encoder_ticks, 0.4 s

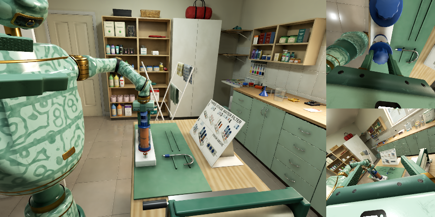R joints 16 61 26 130 -76 68 -18, 358 -246 588, 45 89 -7, 82 -44 -36, 110. L joints 87 87 -104 128 104 -91 -6, 302 385 221, 0 1 -100, 97 23 0, 39. Torso joints 468. Base. Camera 578 -452 608, -19 93 -33, 98 21 2
2225,2738,2346,3523,1183,2819,1842,110,3037,3034,870,3508,3231,1016,1976,39,468,0,0,2048

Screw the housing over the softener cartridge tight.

2225,2738,2345,3523,1183,2819,1842,110,3003,3029,906,3503,3240,1005,1422,34,468,0,0,2048
